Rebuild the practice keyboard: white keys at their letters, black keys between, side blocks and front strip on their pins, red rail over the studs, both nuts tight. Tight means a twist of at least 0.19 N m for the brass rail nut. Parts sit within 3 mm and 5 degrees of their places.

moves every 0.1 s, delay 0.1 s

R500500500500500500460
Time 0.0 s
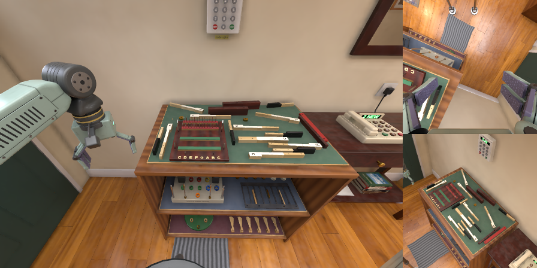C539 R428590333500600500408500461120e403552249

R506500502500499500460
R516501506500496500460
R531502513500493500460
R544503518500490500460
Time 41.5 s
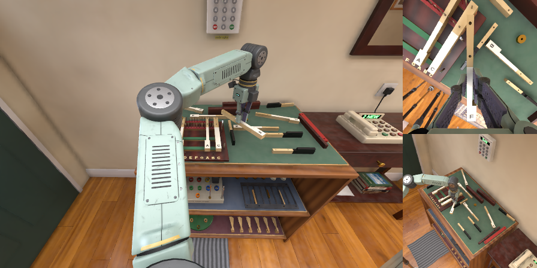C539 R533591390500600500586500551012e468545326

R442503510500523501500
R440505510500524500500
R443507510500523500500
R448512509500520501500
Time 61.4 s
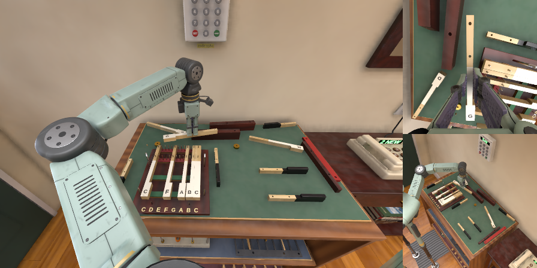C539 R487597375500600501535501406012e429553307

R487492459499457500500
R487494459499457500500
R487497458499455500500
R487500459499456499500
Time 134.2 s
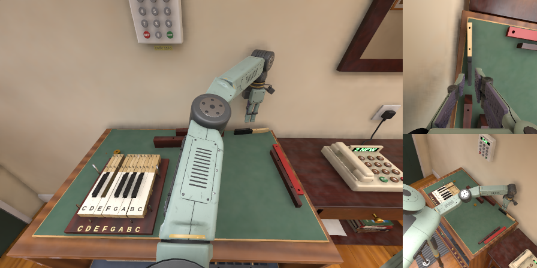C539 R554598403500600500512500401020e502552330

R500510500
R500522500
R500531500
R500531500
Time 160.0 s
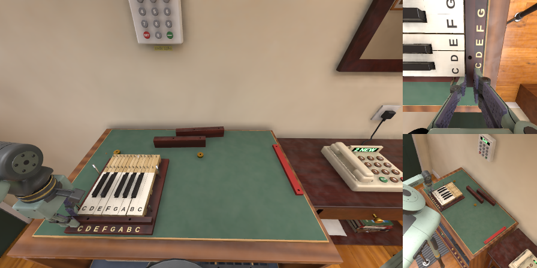C539 R405614298493600500498500400013e408563208

R501502500500500503500
hold
hold
R500502500
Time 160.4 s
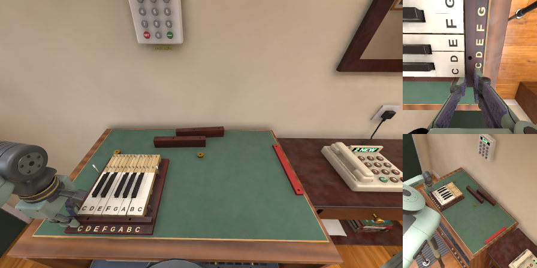C539 R405614298491600500498500400013e409562208

hold
hold
R500502500500500500515
R500502500500500500503
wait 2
R500500500
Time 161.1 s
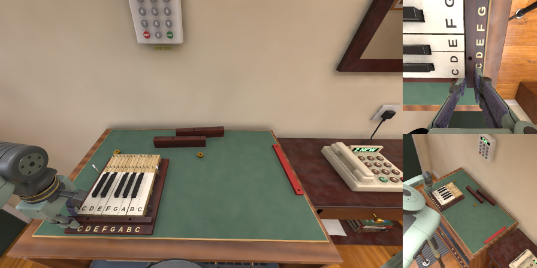C539 R405614298491600500498500400016e409562208

hold
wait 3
R500490500
R501480501
R504476505
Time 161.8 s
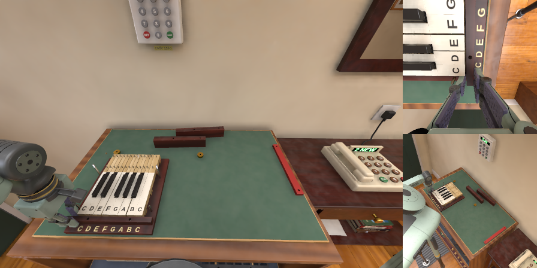C539 R405610298491600500498500400016e409560208

R509477511499500500520
R520482525
R530487538500499499500
R536490545501499498500
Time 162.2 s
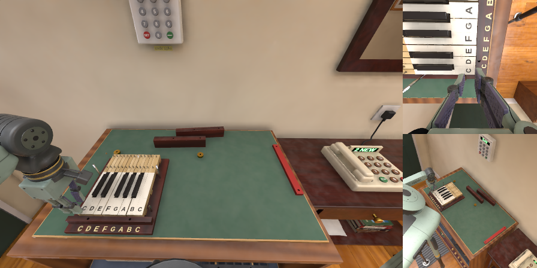C539 R413602308491600499498499400028e406554220

R538491547500500498500
R538492547500500498500
R540492548501500497500
R540493548501499497500
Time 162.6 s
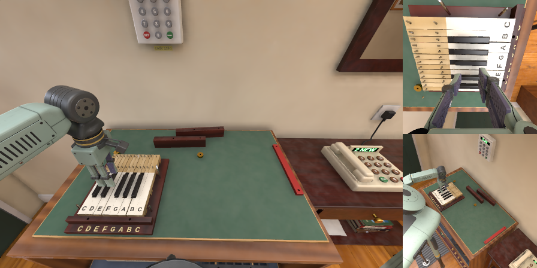C539 R431598329494600499499499400036e404548244

R538493547
R538493548501500498500
R539494548501500497500
R539494548
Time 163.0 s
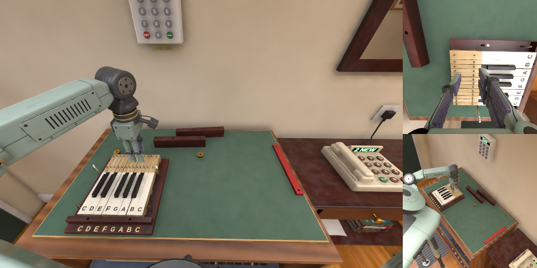C539 R448595349498600499500499400036e409545269

R538494547501500498500
R539495548
R537496547501499499500
R535497544
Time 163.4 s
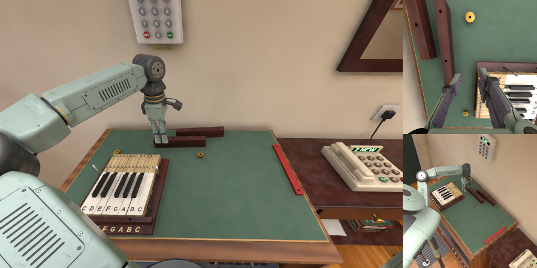C539 R463593367500600499500499400036e417544286

R531499539
R521505527
R509510513
R501508505
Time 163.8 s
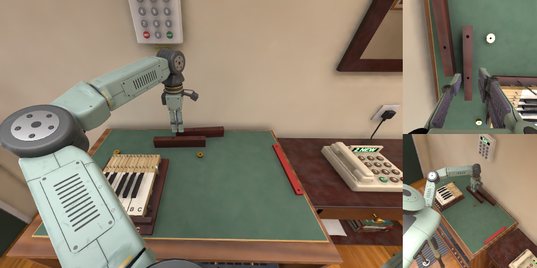C539 R475594381500600499501499400036e430545304

hold
R500500500
hold
hold
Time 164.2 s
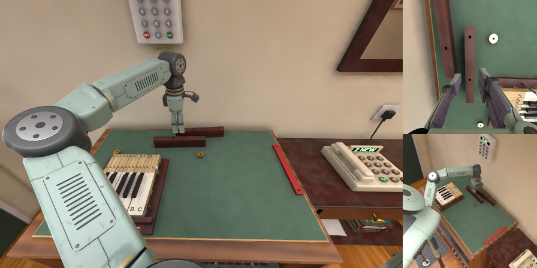C539 R475595382500600500501500400036e430545304

hold
hold
R499510500
R498522500
R498530500
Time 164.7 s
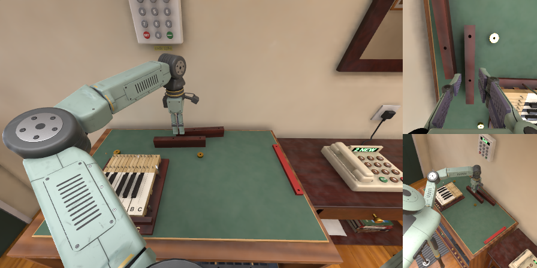C539 R474598382500600500501500400036e429546304

R498532500
R499524500
R499515500
R501506500
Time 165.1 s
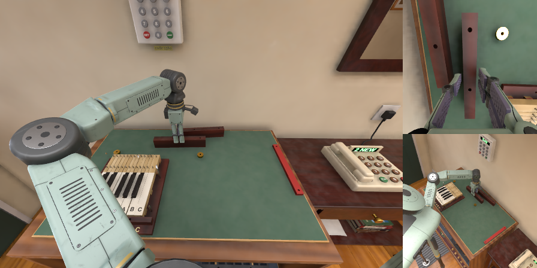C539 R474610382500600500501500400036e427552304

hold
hold
R500500500500500500464
hold
hold
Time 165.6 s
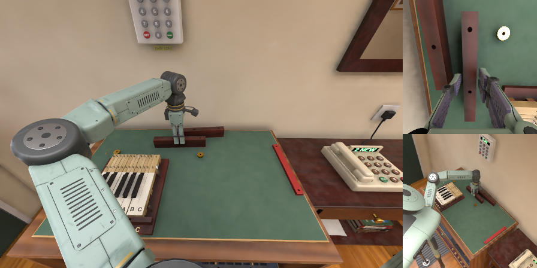C539 R474611382500600500501500400035e427552304

hold
hold
hold
hold
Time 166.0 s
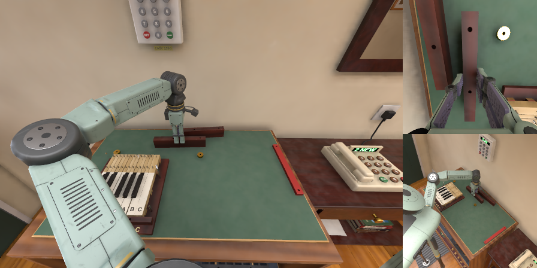C539 R474611382500600500501500400027e427552304

hold
R500492500
R499483497500502500500e502489497
R496474487500511500500
R493470475500521500500
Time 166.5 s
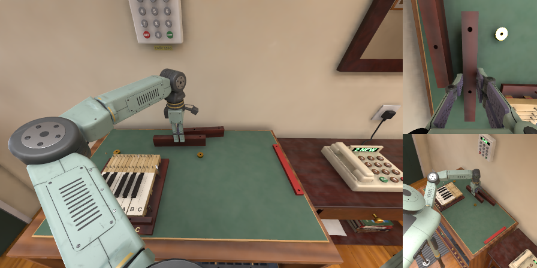C539 R474606380500600500497500400027e426549302

R490471464500530500500
R489472457500537500500
R488475454499539500500
R488477453498539500500
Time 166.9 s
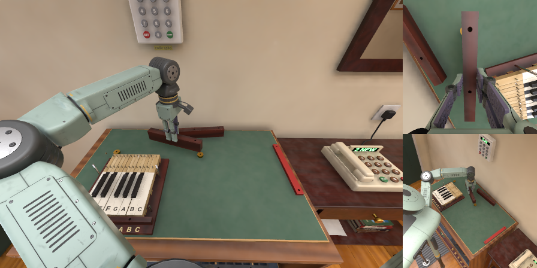C539 R469593365500600501452501412027e418546288

R488481454498539500500
R488483454499539500500
R487485455499539500500e484506466
R488488455499539500500e487499461
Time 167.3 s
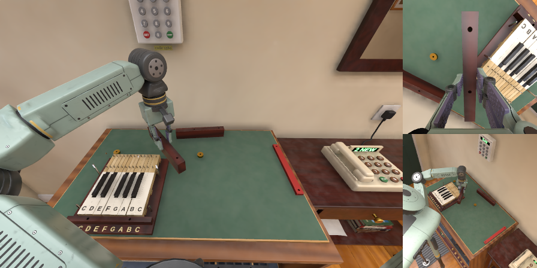C539 R464585345500600501411501454027e409548273

R490494460499534500500e490499464
R492499468499527500500e494498470
R495505481499517500500e496499479
R498509491499508500500e497503490
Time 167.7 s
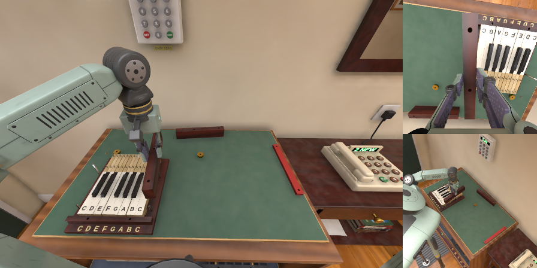C539 R460583329500600501400500499027e406548260

R499508497e498505498
R499505500e499502499
R500501500
hold
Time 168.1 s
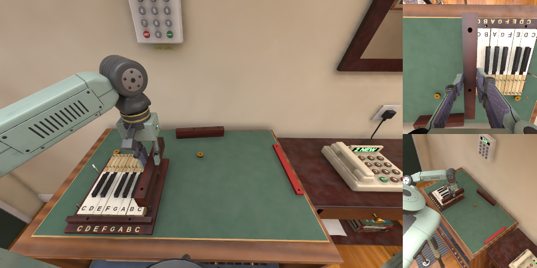C539 R459586328500600500400500502027e405549259

hold
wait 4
R500501500500501500500
R500502500
R500503500
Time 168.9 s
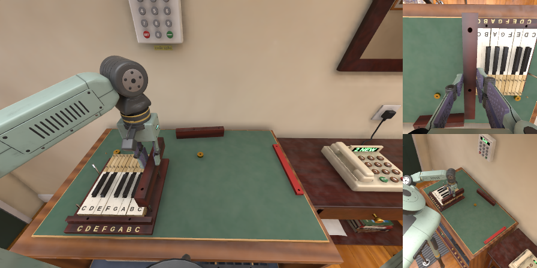C539 R459587328500600500400500503027e405549259

R500505500501500500500
R500506500
R500507500
R500505500
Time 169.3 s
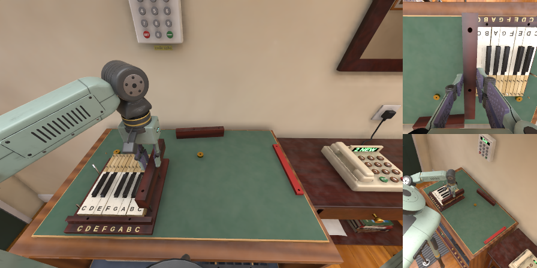C539 R459589328500600501400500503027e405551259

R500502500
R500500500
R500500500
hold
hold
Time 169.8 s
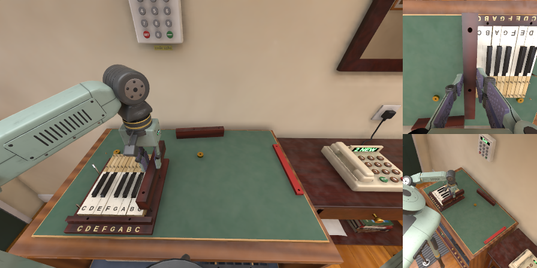C539 R459590328500600501400500503027e405551259

hold
R501506500
R501513500
R500517501
R500518500
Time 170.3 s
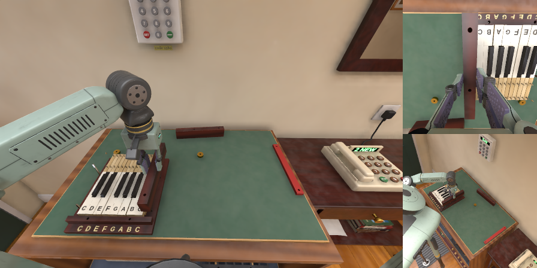C539 R460595328500600500400500503027e404553259

R500519500
R501518500
R501516500
R500512500
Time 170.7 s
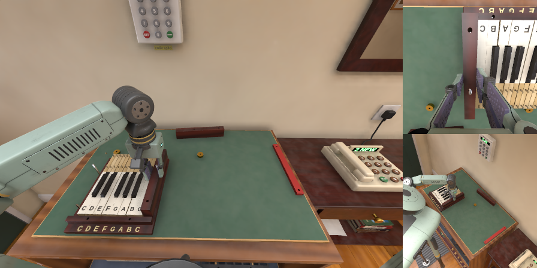C539 R460603328500600500400500503027e403557259

R500508501
R500504501
hold
R500501500
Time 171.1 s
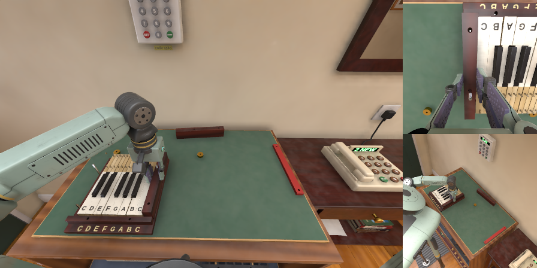C539 R459606328500600500400500503027e403559259

hold
hold
R500501501500500500515
R500501501500500500506
R500501500
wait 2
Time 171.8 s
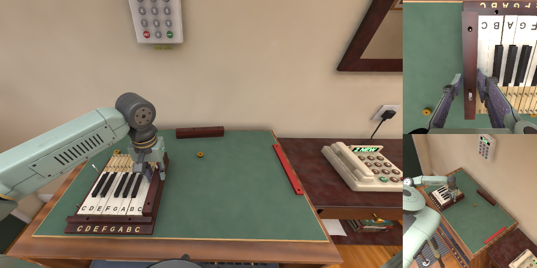C539 R460606328500600500400500503033e403559259

hold
R500489500
R500478500
R501470501500499500500
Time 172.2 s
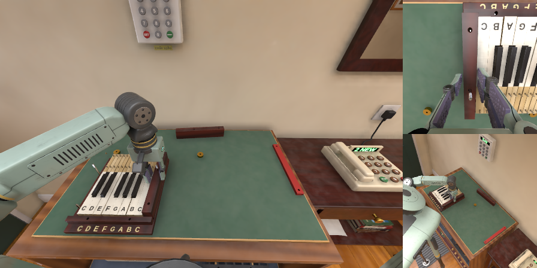C539 R460603328500600500400500503033e403557259

R503469502500495500503e506479502
R510477506500483499500e509475506
R516486511500470499500
R519493515500463500500
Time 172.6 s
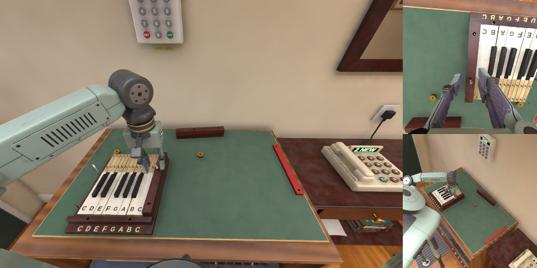C539 R462592329500600501400500491036e405550260

R520494517500459500500e512484522
R520495518500458500500e509494526
R519497519500458499500e510497527
R518497520500456500500e509501528
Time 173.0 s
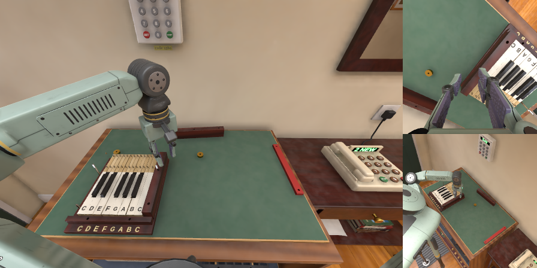C539 R471589337500600500428500431036e412542272

R517497519500457500500e511498525
R517498519501458500500e511499523
R517498520501457500500e512499523
R516498520500457500500e511503524
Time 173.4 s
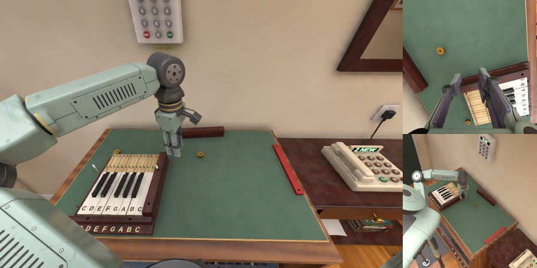C539 R479588346500600500484500401036e417541283

R515498520500457500500e512500522
R515500521501458500500e512502522
R515499522501457500500e514497519
R514500521500457500500e514500520
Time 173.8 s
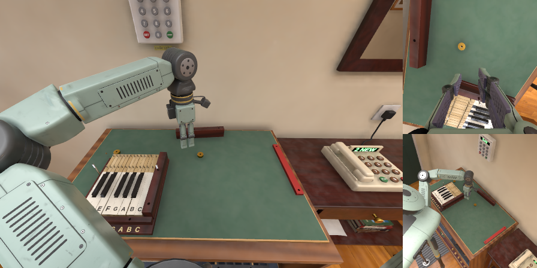C539 R485587353500600500540500408036e421542291

R514499521500457500500e515500519
R513500522501457500500e515500518
R512500522501458500500e515503519
R512500523500457500500e516500517
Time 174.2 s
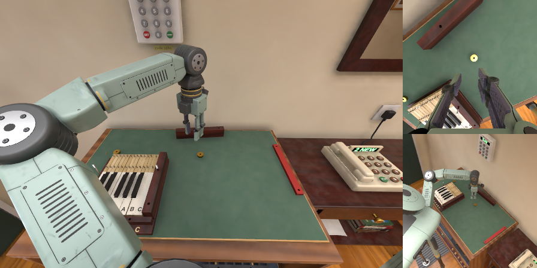C539 R491587363500600500587500451036e428541300

R512501523500458500500e518496515
R512500523501457500500e517503517
R511501523501457500500e517504517
R510502523500458500500
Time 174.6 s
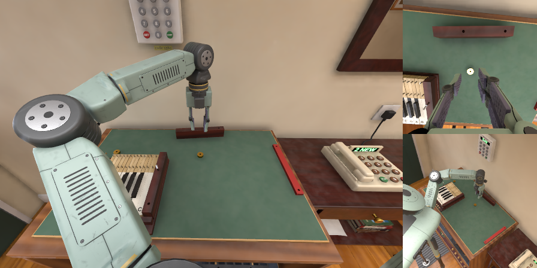C539 R497587374500600499598500522036e438542309

R510502524500458501500
R509502525501457501500
R508503525501457500500e520499513
R508503526501457500500e518510516
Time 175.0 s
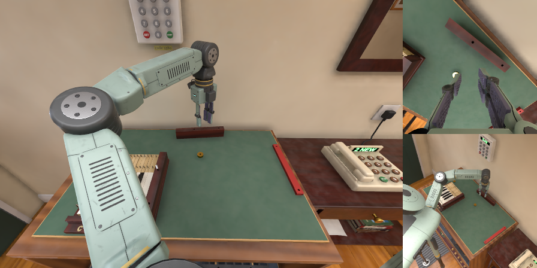C539 R501588385500600499565501576036e448540315

R507505525501458500500e519511517
R506507524500460500500
R504508521500466500500
R502511515501477501500
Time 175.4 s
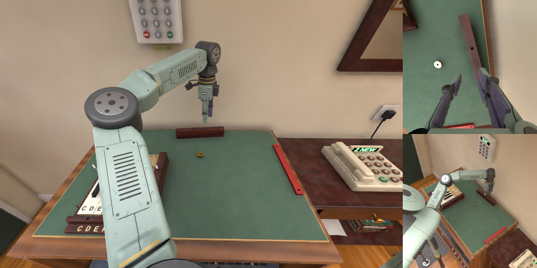C539 R504591395501600499509501600036e456544321

R500513508501489501500
R500508503501496500500
hold
R500500500
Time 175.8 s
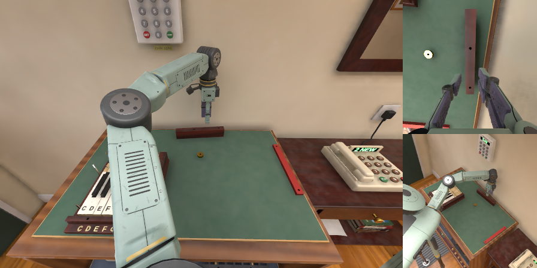C539 R504595399500600500493500600036e457545322

hold
hold
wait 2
R500511500
R499522500
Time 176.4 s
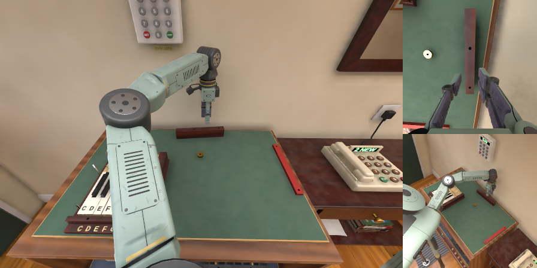C539 R504595399500600500494500600036e457546322

R499531500
R500532500
R500524500
R500514500
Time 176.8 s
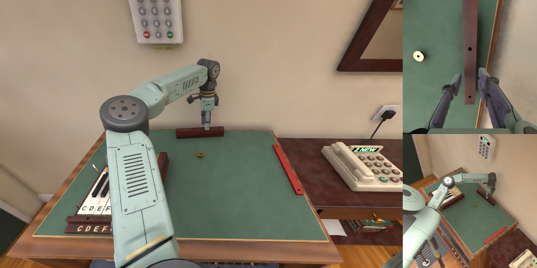C539 R504608399500600500494500600036e454551323

R500506500
hold
hold
R500500500500500500464
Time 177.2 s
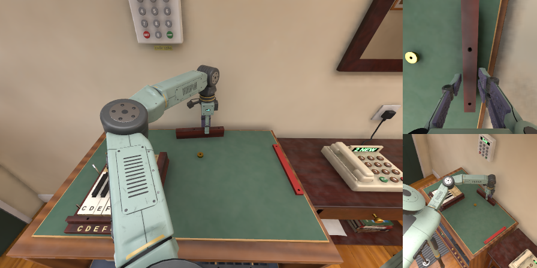C539 R504610399500600500494500600036e454552323

hold
hold
hold
hold
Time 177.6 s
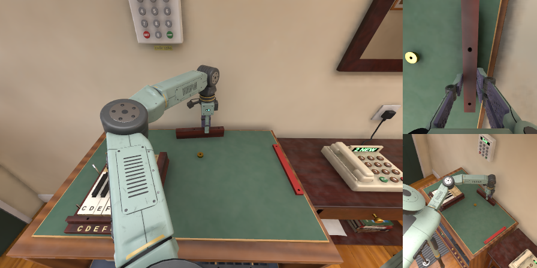C539 R504610399500600500494500600027e454552323

hold
hold
hold
R500491499
R500483496500501500500
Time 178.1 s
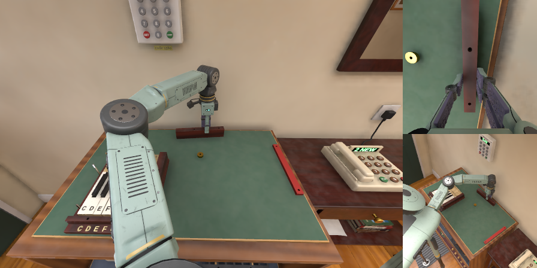C539 R504609398500600500494500600027e454551323

R497478483500505500500
R492477468500510500500
R485477457500515500500
R480479450499518500500e459497471
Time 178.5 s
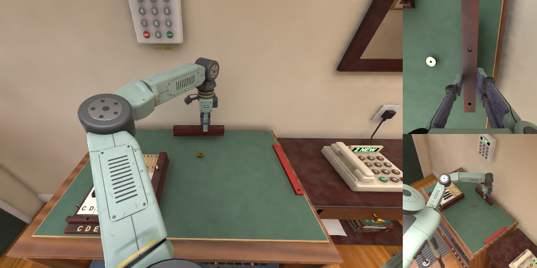C539 R502601389500600501504499600027e449547319

R475481448499519500500e457504469
R471483449499520500500e460501465
R468484450498521500500e463499461
R465485452498522500500
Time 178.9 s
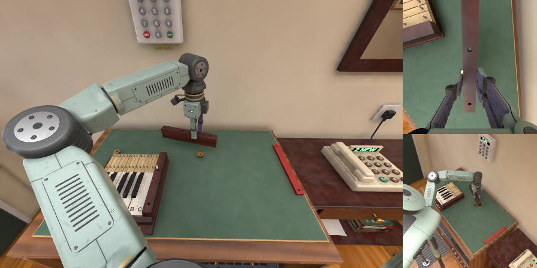C539 R489592365500600501536499593027e426545300

R462486454499522500500
R459487456499523501500e470500452
R457488460499523501500
R454489461499523500500
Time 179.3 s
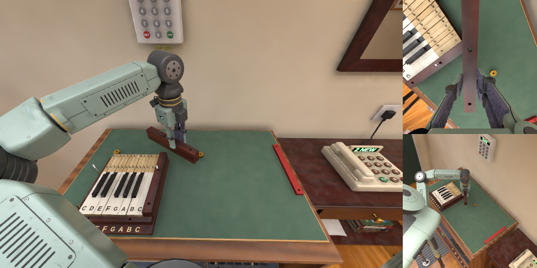C539 R471587346500600501565499576027e413546280

R451490464499523500500e479509450
R449490467499523500500e487497446
R447491470499523501500e491494445
R445492473499522501500e495496450
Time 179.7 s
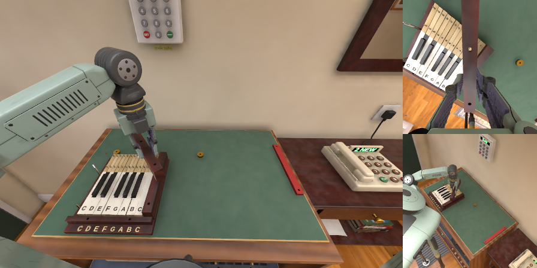C539 R449583332501600500587499549027e405548257

R444494478500522501500e499495454
R443495481500521500500e499500461
R442497484500521500500e501499468
R441500488500520501500e501501476
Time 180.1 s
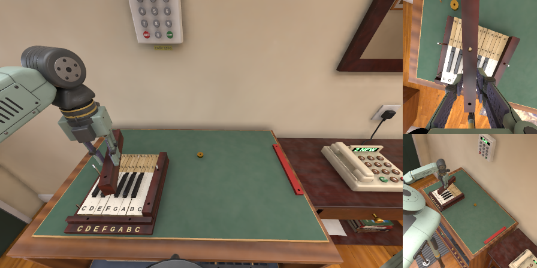C539 R424581323501600500598499519027e405547239

R447504494500517501500e502499485
R455508498500514501500e502497491
R471511500500509501500e500501497
R486511501501504501500e499504497
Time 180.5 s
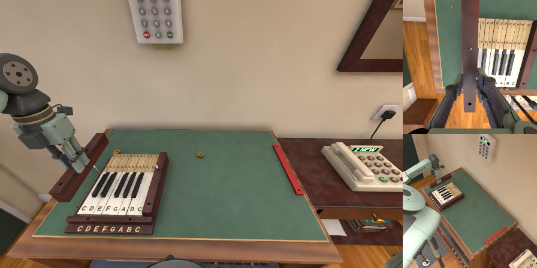C539 R406584322501600499600499498027e405548235

R495508501e499504499
R499504501
hold
hold
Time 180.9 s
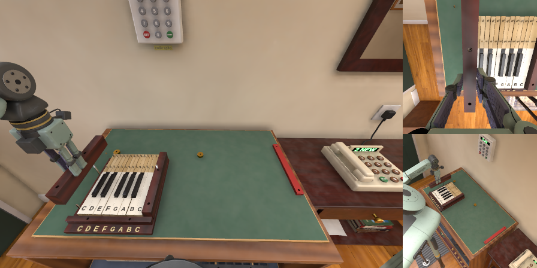C539 R404586322500600500600500497027e405549235

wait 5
R501500499
R502502499501500500500
R501503499
R500505500
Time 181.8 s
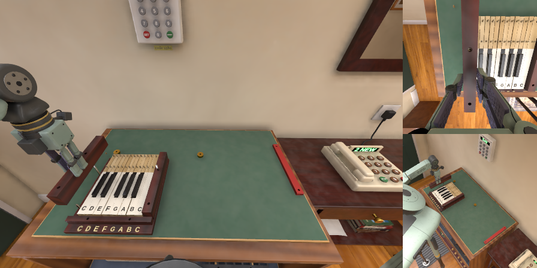C539 R405587322500600501600500497027e405549234

R500506500
R501507500
R500506500
R500504500
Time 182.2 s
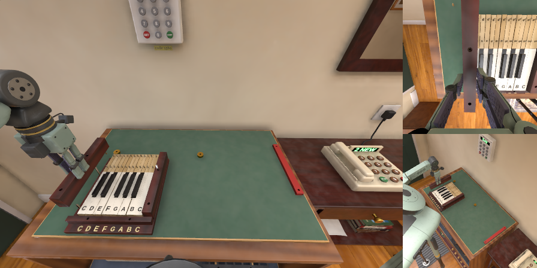C539 R405590322500600501600500497027e404551234

R500501500
hold
hold
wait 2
R500506500499500500500
